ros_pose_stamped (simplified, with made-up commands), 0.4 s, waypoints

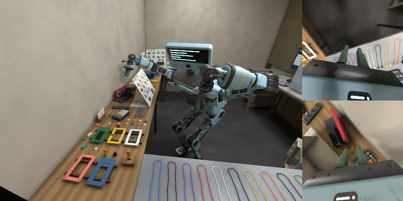R 503 -614 196, 44 16 -89, 35 -94 0, 26. L 433 383 252, -1 0 -100, -34 94 1, 26. Base. Camera 982 806 645, -43 -78 -46, -87 49 -1
right_pose: {position: {x: 0.5028, y: -0.6136, z: 0.1962}, orientation: {x: -0.955, y: -0.175, z: -0.236, w: 0.043}}
right_gripper: {position: 0.0260}
left_pose: {position: {x: 0.4332, y: 0.3827, z: 0.2518}, orientation: {x: 0.175, y: -0.985, z: -0.001, w: 0.007}}
left_gripper: {position: 0.0257}
base: {forward: 0.0000, left: 0.0000, turn_left: 0.000}

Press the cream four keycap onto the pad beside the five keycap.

right_pose: {position: {x: 0.5446, y: -0.5291, z: 0.2845}, orientation: {x: -0.966, y: 0.060, z: -0.249, w: -0.020}}
left_pose: {position: {x: 0.4334, y: 0.3829, z: 0.2516}, orientation: {x: 0.175, y: -0.985, z: -0.001, w: 0.007}}
base: {forward: -0.0002, left: -0.0002, turn_left: 0.000}
